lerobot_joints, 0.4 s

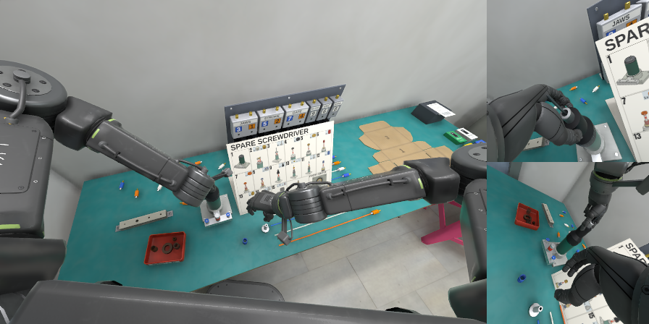R joints 83 40 -119 132 30 -45 57, 343 -28 166, 0 0 -100, 50 87 0, 31, tips 13 18 105, 20 61 105, 5 61 105, -8 34 56, -18 33 50. L joints 103 33 -136 133 39 -80 158, 424 143 193, 13 -20 -97, -78 -63 2, 37, tips 12 -14 104, 20 -64 106, 5 -64 105, -8 -34 55, -18 -33 50. Torso joints 788. Base. Head 4 52. Camera 129 6 701, 61 5 -79, 8 -100 0
{"right_j1.pos": 83.0, "right_j2.pos": 40.1, "right_j3.pos": -118.5, "right_j4.pos": 132.5, "right_j5.pos": 30.0, "right_j6.pos": -44.6, "right_j7.pos": 56.7, "right_grip.pos": 38, "right_thumb_x.pos": 12.8, "right_thumb_y.pos": 17.6, "right_thumb_z.pos": 104.6, "right_index_x.pos": 19.8, "right_index_y.pos": 61.1, "right_index_z.pos": 105.1, "right_middle_x.pos": 5.4, "right_middle_y.pos": 61.1, "right_middle_z.pos": 105.3, "right_ring_x.pos": -8.3, "right_ring_y.pos": 33.9, "right_ring_z.pos": 55.8, "right_little_x.pos": -18.0, "right_little_y.pos": 32.8, "right_little_z.pos": 50.3, "left_j1.pos": 103.2, "left_j2.pos": 32.8, "left_j3.pos": -135.6, "left_j4.pos": 133.1, "left_j5.pos": 38.5, "left_j6.pos": -79.8, "left_j7.pos": 158.3, "left_grip.pos": 46, "left_thumb_x.pos": 12.4, "left_thumb_y.pos": -14.0, "left_thumb_z.pos": 104.5, "left_index_x.pos": 20.0, "left_index_y.pos": -63.6, "left_index_z.pos": 105.6, "left_middle_x.pos": 4.9, "left_middle_y.pos": -64.4, "left_middle_z.pos": 104.8, "left_ring_x.pos": -8.1, "left_ring_y.pos": -33.6, "left_ring_z.pos": 55.2, "left_little_x.pos": -17.9, "left_little_y.pos": -32.8, "left_little_z.pos": 50.2, "t1.pos": 788.3, "forward.pos": 0.0, "left.pos": 0.0, "turn_left.pos": 0.0, "pan.pos": 4.3, "tilt.pos": 52.0}

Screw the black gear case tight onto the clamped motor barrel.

{"right_j1.pos": 83.2, "right_j2.pos": 40.0, "right_j3.pos": -118.4, "right_j4.pos": 132.7, "right_j5.pos": 30.2, "right_j6.pos": -44.8, "right_j7.pos": 56.8, "right_grip.pos": 38, "right_thumb_x.pos": 13.0, "right_thumb_y.pos": 17.5, "right_thumb_z.pos": 104.6, "right_index_x.pos": 19.7, "right_index_y.pos": 61.2, "right_index_z.pos": 105.1, "right_middle_x.pos": 5.3, "right_middle_y.pos": 61.4, "right_middle_z.pos": 105.3, "right_ring_x.pos": -8.3, "right_ring_y.pos": 34.0, "right_ring_z.pos": 55.9, "right_little_x.pos": -17.8, "right_little_y.pos": 32.8, "right_little_z.pos": 50.4, "left_j1.pos": 106.0, "left_j2.pos": 44.1, "left_j3.pos": -140.0, "left_j4.pos": 134.6, "left_j5.pos": 24.4, "left_j6.pos": -60.6, "left_j7.pos": 132.9, "left_grip.pos": 41, "left_thumb_x.pos": 12.4, "left_thumb_y.pos": -14.0, "left_thumb_z.pos": 104.5, "left_index_x.pos": 20.1, "left_index_y.pos": -59.2, "left_index_z.pos": 105.3, "left_middle_x.pos": 4.9, "left_middle_y.pos": -59.1, "left_middle_z.pos": 105.8, "left_ring_x.pos": -8.1, "left_ring_y.pos": -33.5, "left_ring_z.pos": 55.2, "left_little_x.pos": -17.7, "left_little_y.pos": -32.8, "left_little_z.pos": 50.3, "t1.pos": 787.0, "forward.pos": 0.0, "left.pos": 0.0, "turn_left.pos": 0.0, "pan.pos": 4.4, "tilt.pos": 52.0}
